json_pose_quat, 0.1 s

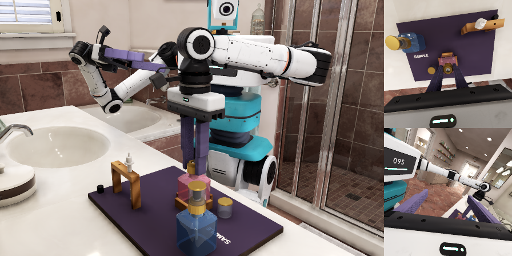R 389 -62 1193, -17 98 -7, 93 18 32, 128. L 577 208 1005, 0 0 -100, -28 -96 0, 30. Base. Camera 1109 541 1295, -80 -51 -31, -54 84 1
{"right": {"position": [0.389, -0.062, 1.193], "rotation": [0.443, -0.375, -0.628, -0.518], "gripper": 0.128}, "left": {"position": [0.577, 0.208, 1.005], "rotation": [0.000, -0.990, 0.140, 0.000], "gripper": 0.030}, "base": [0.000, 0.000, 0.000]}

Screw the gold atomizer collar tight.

{"left": {"position": [0.577, 0.208, 1.006], "rotation": [0.000, -0.930, 0.367, 0.000], "gripper": 0.001}}
